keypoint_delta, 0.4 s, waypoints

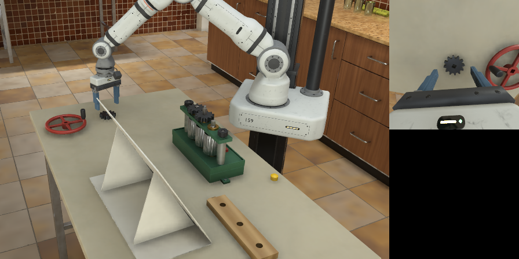R -316 719 1562, 0 100 0, -69 0 -73, 80. Base. Camera 776, 2 47 89, 100 -4 0

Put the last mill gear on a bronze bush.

R501544499 B500500500
